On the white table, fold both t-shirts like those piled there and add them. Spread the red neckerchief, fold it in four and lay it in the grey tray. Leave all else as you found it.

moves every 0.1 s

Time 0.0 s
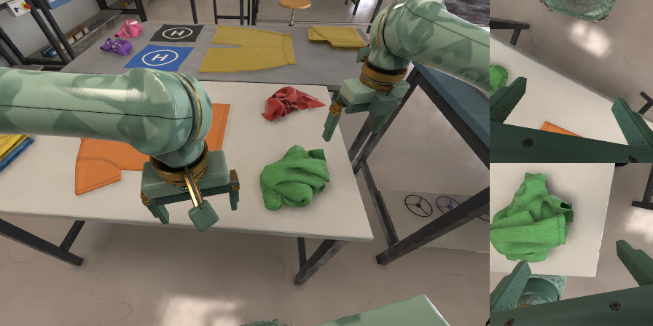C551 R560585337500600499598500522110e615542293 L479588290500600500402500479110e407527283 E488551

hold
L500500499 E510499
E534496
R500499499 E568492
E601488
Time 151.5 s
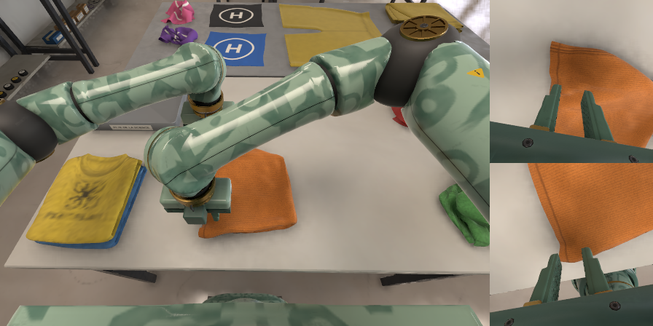C557 R479610286500600501600500499027e546535304 L479609332500600500600500500027e415557299 E500556

hold
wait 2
R501499500
hold
hold
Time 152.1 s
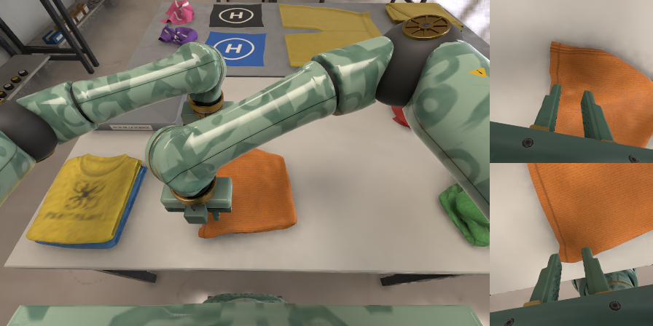C557 R479610286500600501600500499027e546535304 L479609332500600500600500500027e416557299 E500556

R500500500
hold
R500502499 L499501501
R501506498 L497505503
R501510498 L495509505501500500503
R501512498499499500500 L494511506
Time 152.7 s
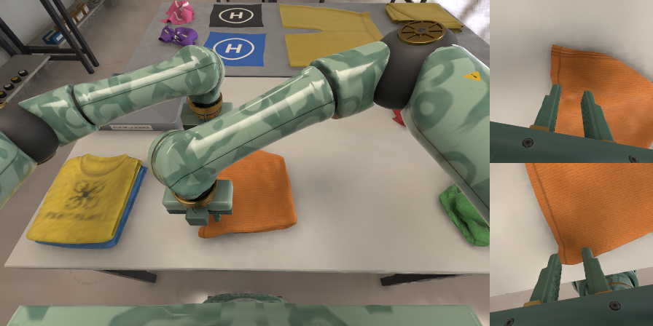C557 R479612286500600501600500499027e546536304 L478611334500600500600500500030e415559298 E500556

R500512498499499500503 L495512506e500512497
R501513498 L496514505
R501514498 L497515504
R500514498 L498514503
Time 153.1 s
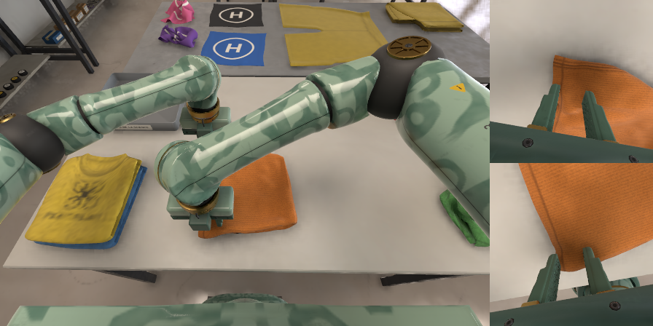C557 R480618285500600500600500500030e546540304 L476617336500600500600500500030e416563297 E500556

R500514498 L499514502
R500513499 L499514500
R500512499 L500514500
R500511499500500500497 L500513500
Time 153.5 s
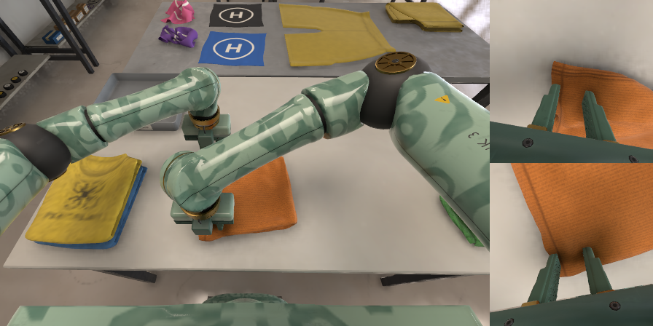C557 R480623285500600500600500500030e545544304 L476622336500600500600500500030e416566295 E500556

R500508499 L500509500
L500503500
hold
hold
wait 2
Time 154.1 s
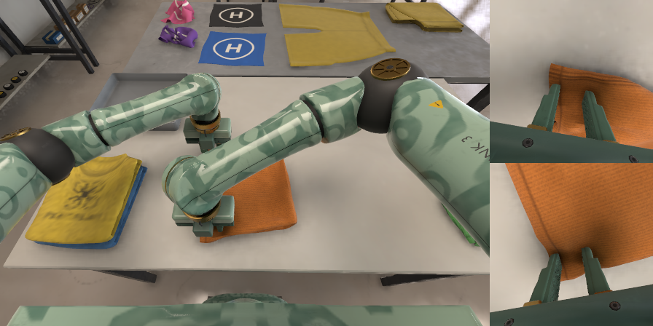C557 R480625284500600500600500500028e545546304 L476625337500600501600500500030e417568295 E500556

R500500500500500500503 L500500499
R500501500 L500501499
R500501500500500500497 L500502500
R500501499 L500503500
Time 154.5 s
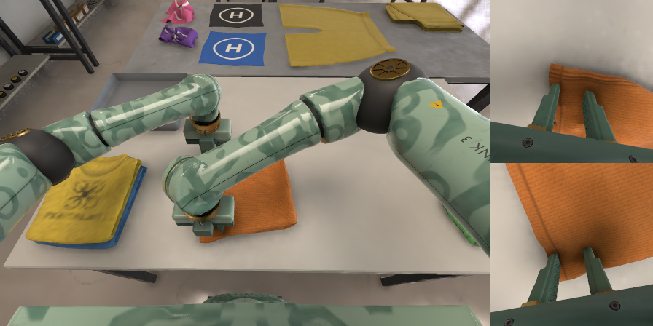C557 R480626285500600500600500500027e545546304 L476626337500600501600500500030e417568295 E500556

R500501499
L500502500
L500502500
R500502500 L500502499
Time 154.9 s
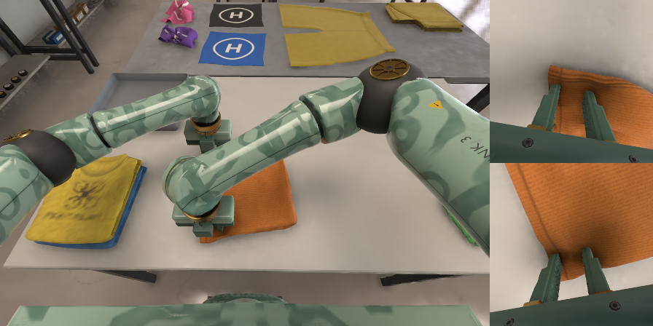C557 R480626284501600500600499500028e545546304 L476627337500600501600500500030e417569295 E500556

R500502500500500500503 L500502499
R500501499 L500502500
R500501499500500501497
hold
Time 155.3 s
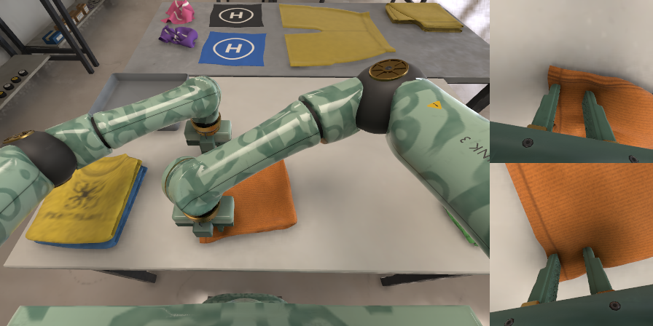C557 R480626285500600500600500500027e545546304 L476627337500600501600500500030e417569295 E500556

R500502500500500500495 L500502500500500500491
hold
hold
R500501500
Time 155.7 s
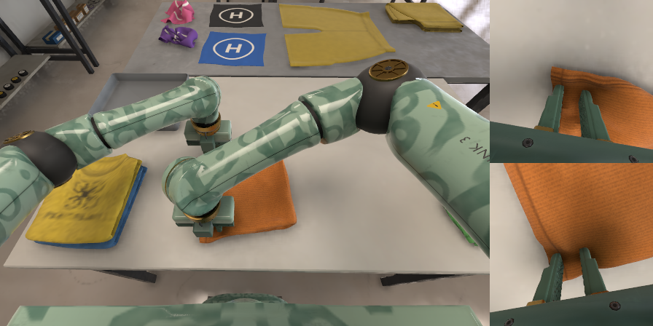C557 R480626285501600500600499500023e544546304 L476627337500600501600500500021e417569295 E500556

R500501500500500501490 L499502499500500500493
R499501500500500501490
R499502500
hold
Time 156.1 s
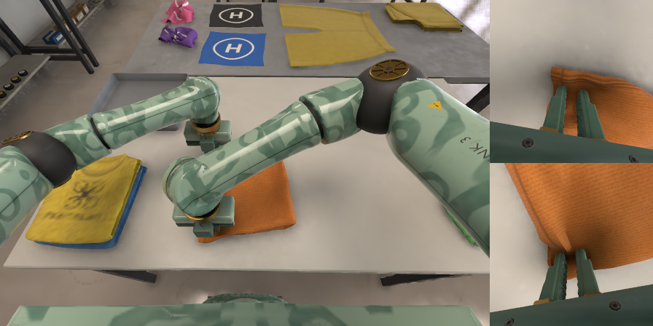C557 R480626285500600500600500500013e545546304 L476627337501600501600499500015e417569295 E500556

R500501500499500500495 L499502500500500501494
hold
R500502500
hold
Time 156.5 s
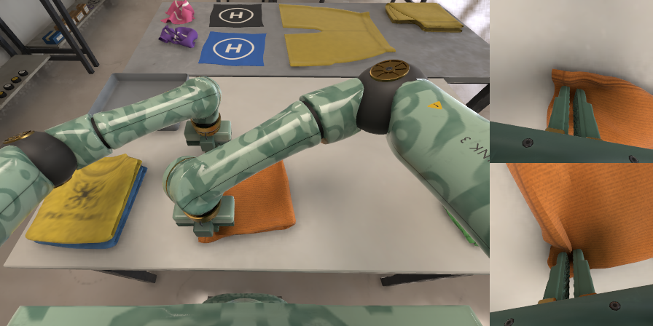C557 R480626285500600499600500500007e545546304 L476627337500600501600500500007e417569295 E500556

R500501500500500500495 L500502500500500500495
hold
R499502500
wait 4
R500501500
hold
R500502500
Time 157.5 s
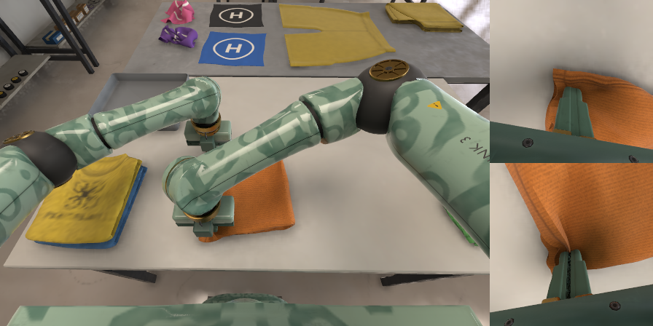C557 R480626285501600500600499500002e545546304 L476627337500600501600500500000e417569295 E500556

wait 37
L500502499
hold
hold
hold
hold
hold
hold
R500497500 L500497499499500500500
R501492500 L500491499
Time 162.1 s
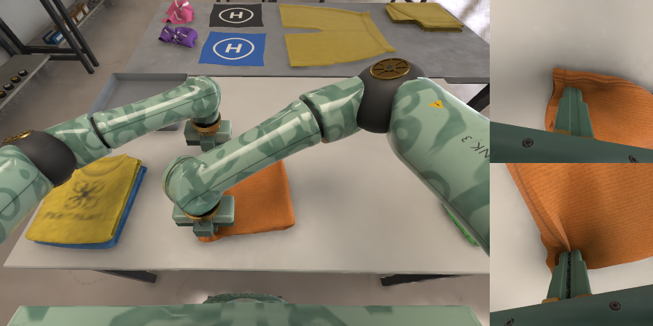C557 R480625284500600500600500500002e545546304 L476626336500600500600500500000e417569295 E500556

R501488500501501501500 L500486500
R501485499 L501484500
R502484499 L502483500
R503484500 L502483499499500500500
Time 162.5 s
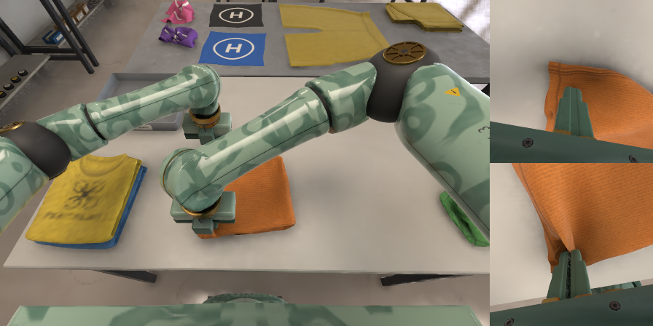C557 R480620284500600501600500500002e546541304 L476621337500600500600500500000e417565296 E500556

R503484500 L502482500
R503484500 L503482500
R504484499 L504482499
R505484499 L506482499
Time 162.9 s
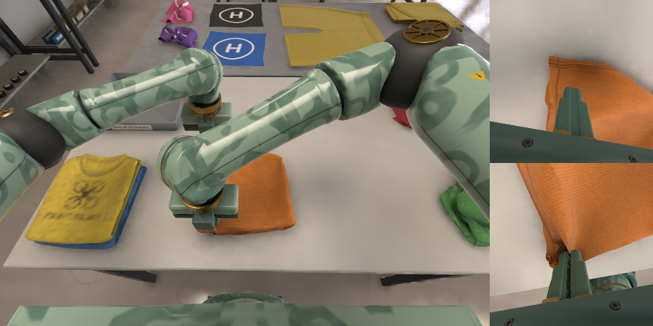C557 R482612285500600501600500500002e548536305 L478612336500600500600500500000e417561298 E500556

R505484499 L507482499
R506484500 L507483499
R506485499 L507484499
R506486499 L507485499
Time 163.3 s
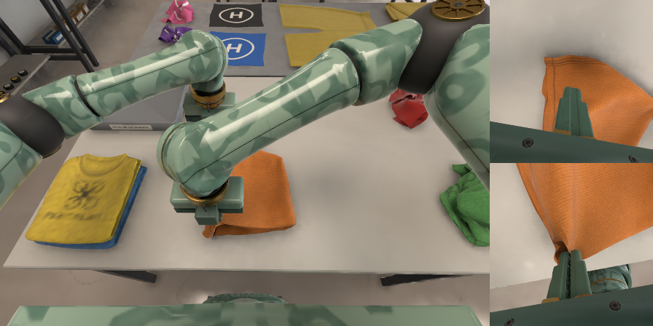C557 R484606284499600500600501500002e550530305 L481606336500600499600500500000e418556300 E500556

R506488499 L507487499
R505490500 L507489499
R503494499 L504493500
hold
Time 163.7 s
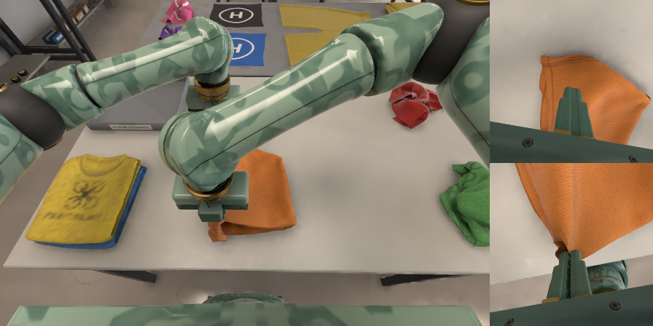C557 R486603284500600500600500500002e552527305 L483602336500600500600500500000e420553301 E500556

R500499500
L500500499
hold
hold
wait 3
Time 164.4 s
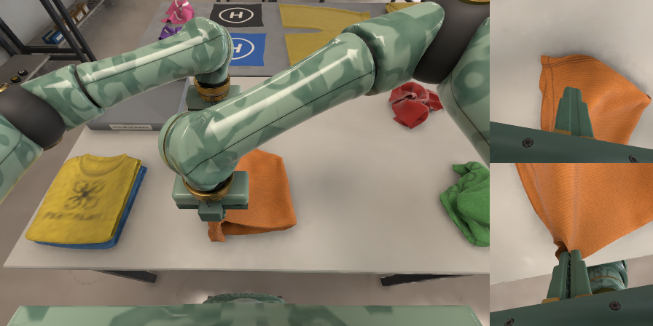C557 R486602284500600500600500500002e553527305 L483602336500600499600500500000e420553301 E500556

L497504499500500500509
L494510499500500500517
L492514499
L491514499501500499511
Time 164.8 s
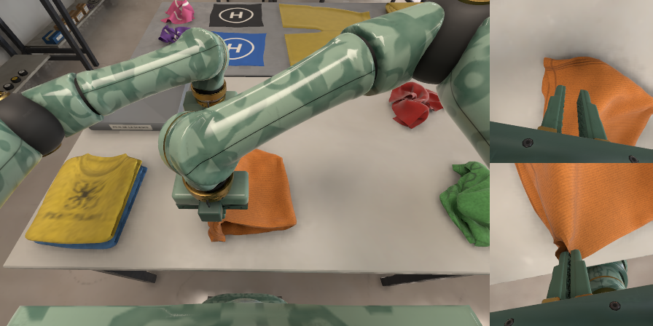C557 R486602284500600500600500500002e553527305 L480606336500600499600500500028e419555300 E500556

L492516499
L492517499500500500512
L493518499
L494518499
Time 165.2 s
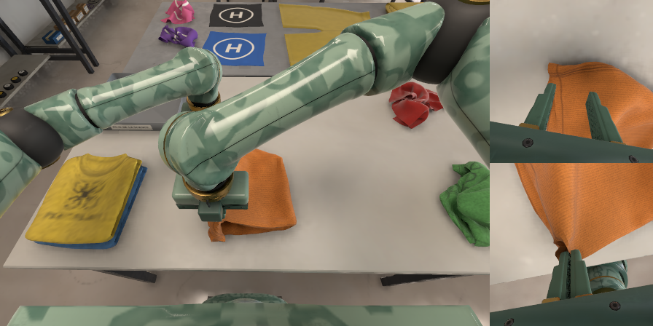C557 R486602284500600500600500500002e553527305 L477614336500600499600500500040e416560298 E500556

L496518499
L497518500
L498517500
L499517499501500500503
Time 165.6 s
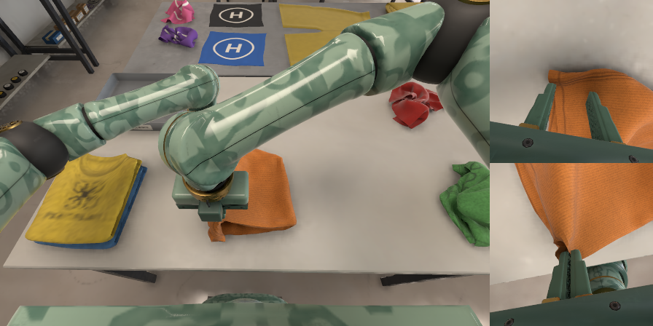C557 R486602284500600500600500500002e553527305 L476621336500600499600500500040e416565296 E500556

L499515499
L499513499
L499508500
L500503500500500500497
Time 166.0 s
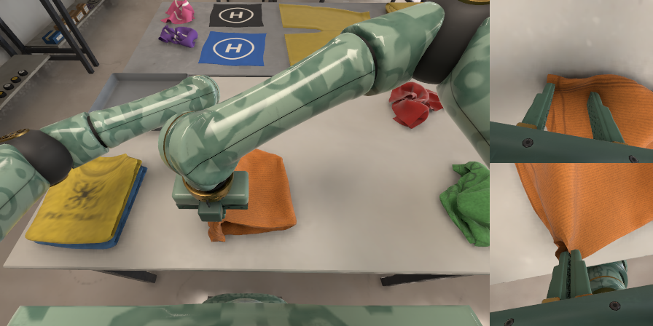C557 R486602284500600500600500500002e553527305 L475626336500600500600500500043e416568294 E500556

hold
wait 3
L500500499
L500502499
L500503499500500500503
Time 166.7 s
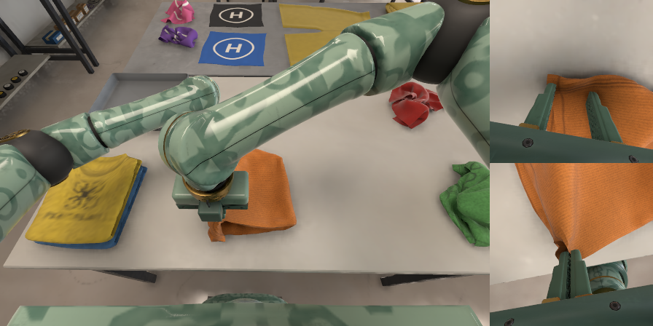C557 R486602284500600500600500500002e553527305 L476626336500600500600500500040e416568294 E500556

L500503500
L500503500
L500503500500500500497
hold
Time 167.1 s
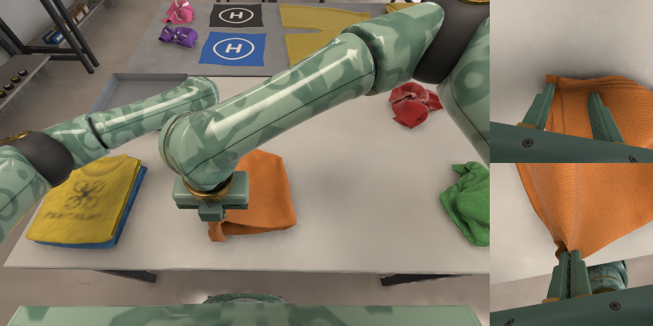C557 R486602285500600500600500500002e553527305 L476627336501600500600499499041e416569294 E500556

hold
L499504500
hold
L499503500
hold
L499503500500499501503
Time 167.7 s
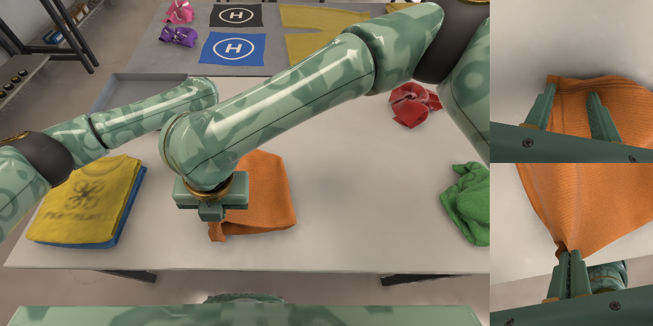C557 R486602285500600500600500500002e553527305 L476627336501600500600499499040e416569294 E500556

hold
L499503500500500501492
hold
L499504500
hold
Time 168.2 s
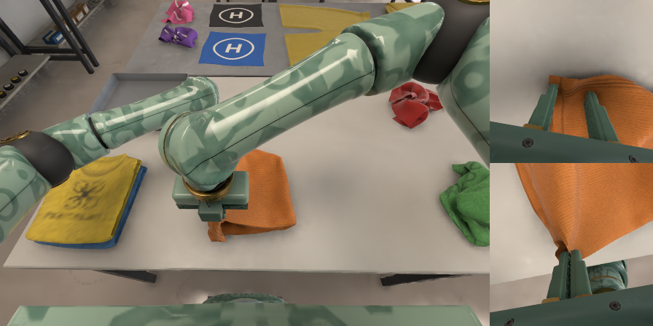C557 R486602285500600500600500500002e552527305 L476627336501600500600499499035e416569294 E500556

L499503499500500501495
hold
hold
hold
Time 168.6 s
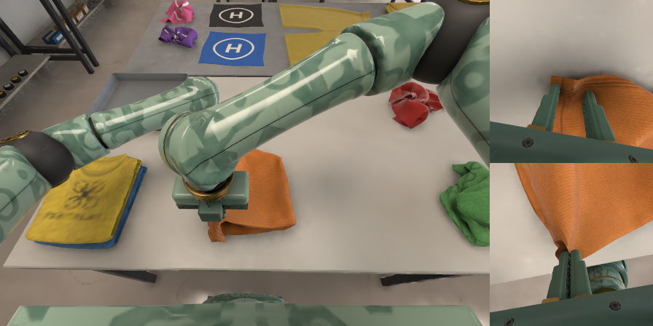C557 R486602285500600500600500500002e553527305 L476627336501600500600499499030e416569294 E500556

L498504500500500501493
hold
hold
hold
L498503500500499501494
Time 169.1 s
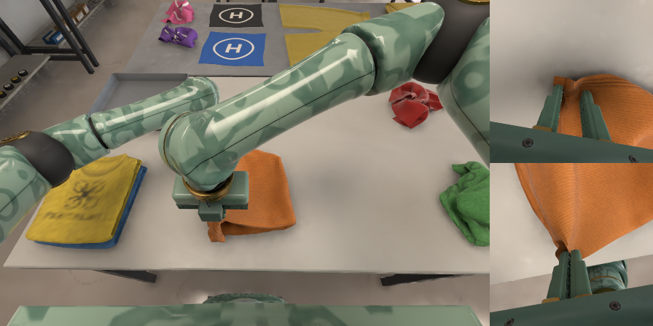C557 R486602285500600500600500500002e552527305 L476627336501600500600499499024e416569294 E500556

hold
L498504500
hold
L498503500500500501494
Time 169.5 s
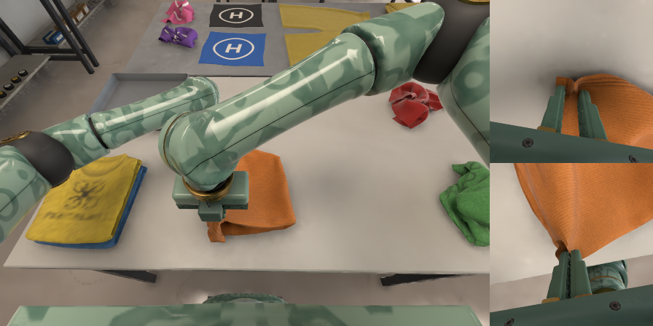C557 R486602285500600500600500500002e552527305 L476627336501600500600499500012e416569294 E500556

hold
L498504500
hold
L498503499500500501496
hold
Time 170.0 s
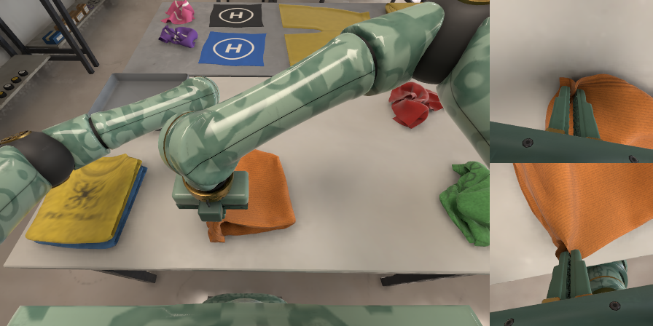C557 R486602285500600500600500500002e552527305 L476627336501600500600499500007e416569294 E500556

L499504500
hold
L498503499500500501495
hold
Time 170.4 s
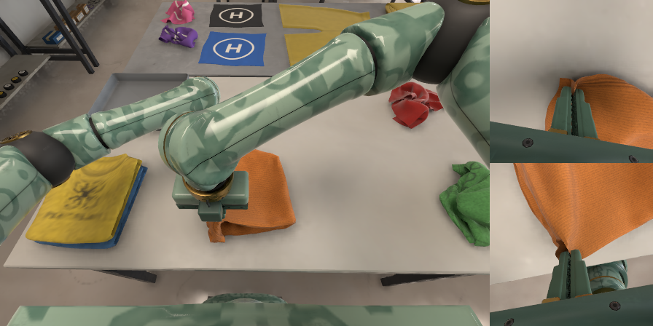C557 R486602285500600500600500500002e553527305 L476627336501600500600499500004e416569295 E500556

L498504500
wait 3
L498503500
hold
hold
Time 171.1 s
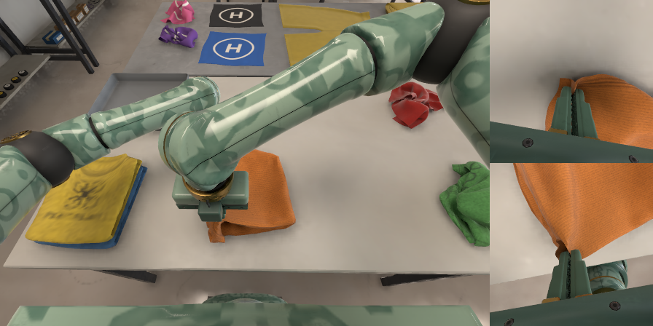C557 R486602285500600500600500500002e552527305 L476627336501600500600499500004e416569294 E500556

R502497500 L499497500
R504495500 L500490500
R505494500 L503483500
R506493499 L504481499
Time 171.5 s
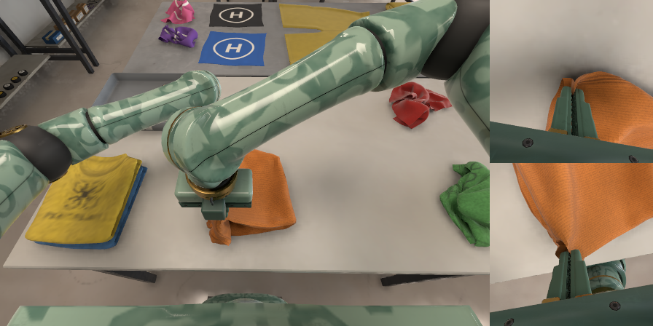C557 R488601285500600500600500500002e554525305 L477622336500600500600500500004e416567295 E500556

R506492499e507499500 L505480499
R506492499e507499500 L505480499
R506493499e505494499 L507479500
R506492499e506493499 L507479499
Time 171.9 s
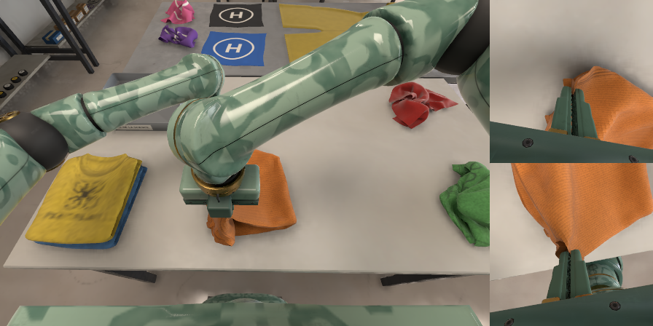C557 R490598284499600500600501500002e557524305 L479615336500600500600500500004e417562297 E500556

R506491499 L508478499
R507490499 L509478499500500501500
R507490500 L510479499
R507491499499500499500 L510479499
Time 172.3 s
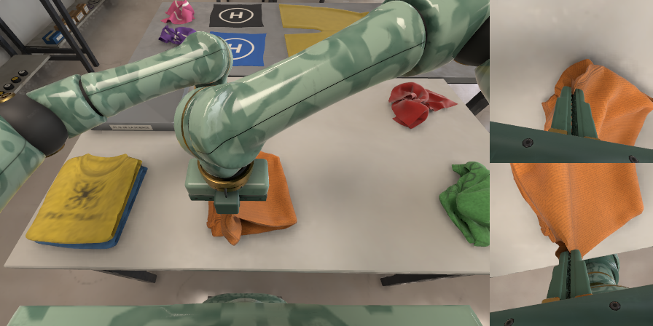C557 R493594285500600500600500500002e560521304 L483605336499600500600501500004e420556300 E500556

R507491499 L511479499
R507492499 L513479499
R508492499 L515480499
R508492499 L516481499
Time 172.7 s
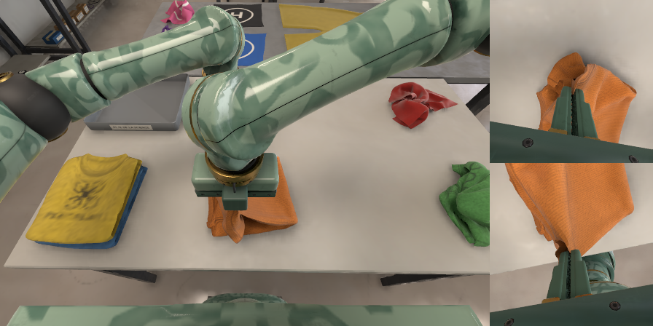C557 R496590284500600500600500500002e563518303 L488597335499600500600501500004e424550303 E500556

R508493499 L516482499
R508494499 L516483499
R508494500 L516485499
R508494500 L516487498
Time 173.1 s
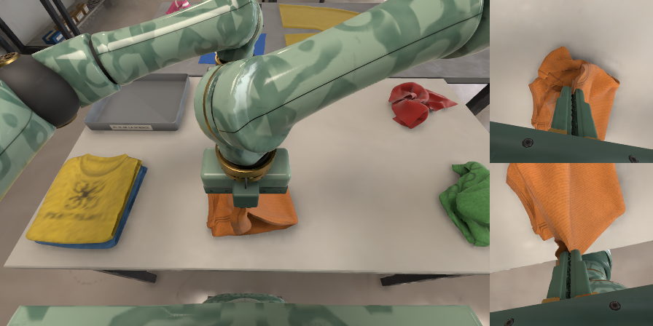C557 R499588284500600500600500500002e567516303 L495590335499600500600501500004e430545304 E500556

R508495499 L515489499
R508495499 L516490499
R507496500 L515491499
R507496500 L514492499
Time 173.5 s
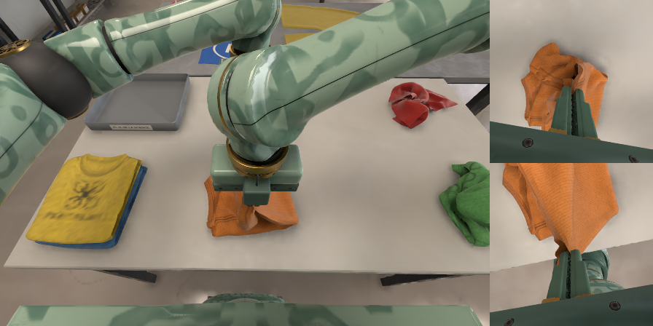C557 R502586284500600500600500500002e570515302 L501587335499600500600501500004e436541305 E500556

L509496499
hold
hold
hold
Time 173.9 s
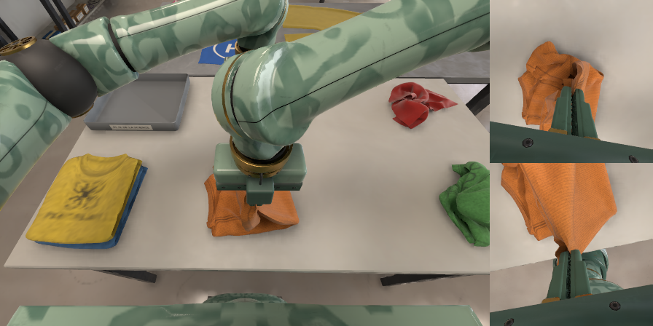C557 R503586284500600499600500500002e572514301 L503586335499600500600501500004e438540305 E500556

hold
L500499499 B500499500
B500493500
B500482500
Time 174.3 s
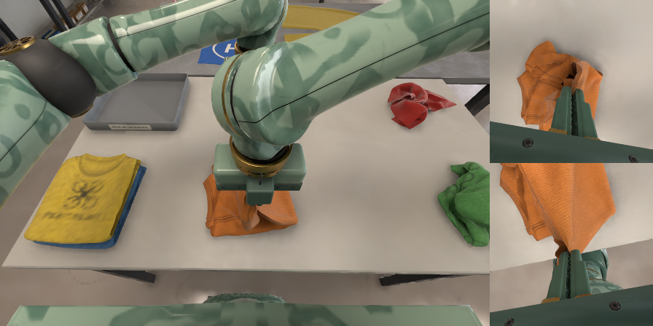C557 R504586284501600499600499500002e572514301 L503586335500600500600500500004e438540305 E500556

B500471500
B500461499
B500452499
B500447500
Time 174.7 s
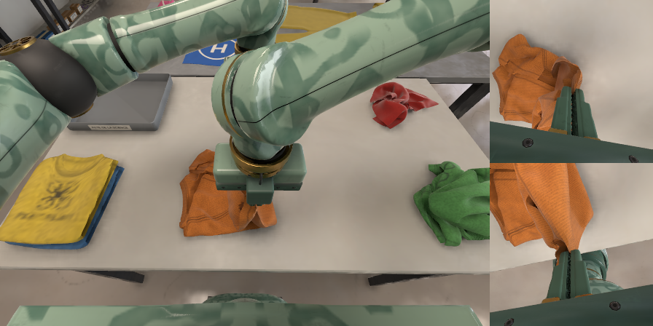C557 R503586284500600499600500500002e569514301 L503586335499600500600501500004e436540305 E500556

B500443500
B500443500
B500445500
B500450499
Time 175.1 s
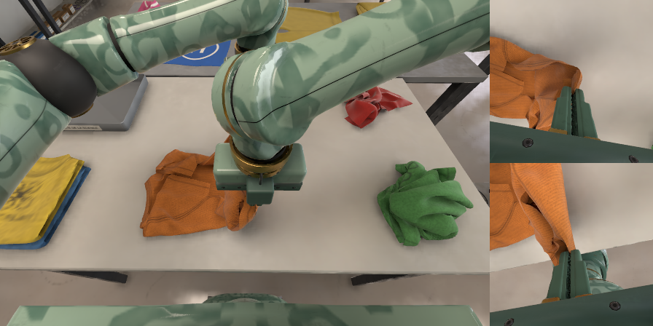C557 R503586284500600499600500500002e568514301 L503586335499600500600501500004e435540305 E500556

B500457499
B500467500
B500479500
B500491500
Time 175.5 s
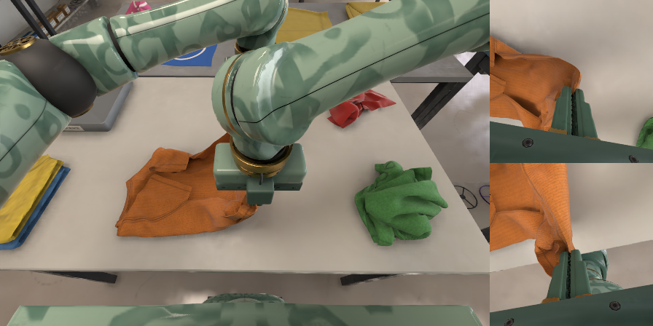C557 R503586284500600499600500500002e570514302 L503586335499600500600501500004e437540305 E500556

hold
hold
hold
hold
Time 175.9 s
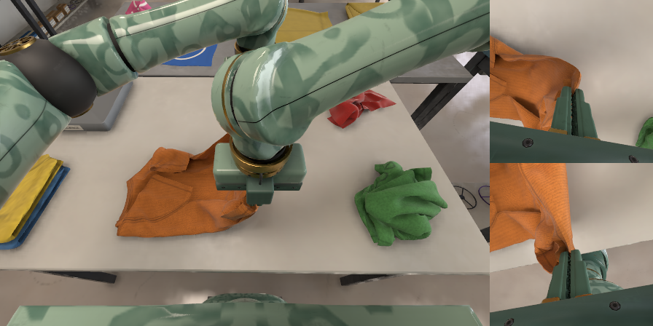C557 R503586284500600499600500500002e571514302 L503586335499600500600501500004e438540305 E500556

hold
hold
hold
hold
hold
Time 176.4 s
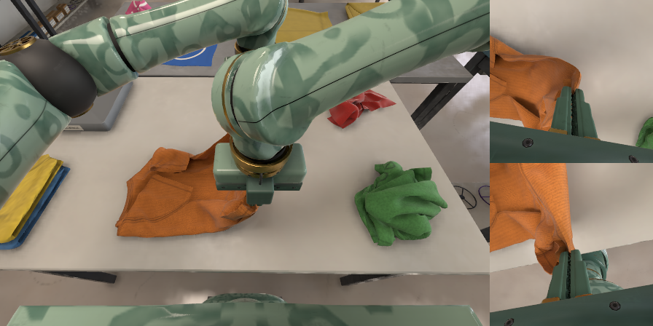C557 R503586284500600499600500500002e571514301 L503586335499600500600501500004e438540305 E500556

hold
hold
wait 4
R504503499500500502500 L505502501502500500500
R509506498500500503500 L510505503504500500500
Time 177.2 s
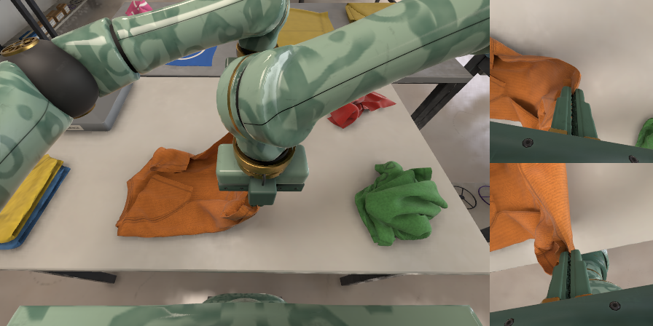C557 R504586284500600499600500500002e573515302 L504586335499600501600501500004e439541305 E500556

R512508498500500504500 L513508505506500500500
R512509497500500505500 L513509505506500500500
R512510497500500505500 L512509505506500499500
R512511497500500505500 L513510505507500499500
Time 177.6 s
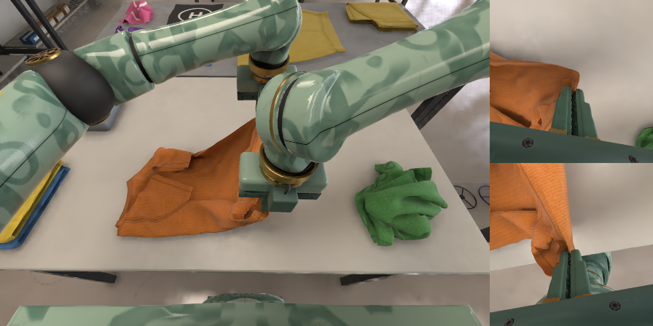C557 R509591283492600500600508500002e581520301 L509590338500600510600500500004e443543305 E500556

R512511498501500505500 L513511505507500499500
R512512498501499505500 L513512505507500500500
R512513498500499504500 L512512505507500500500
R512515498500500504500 L512514504506500500500
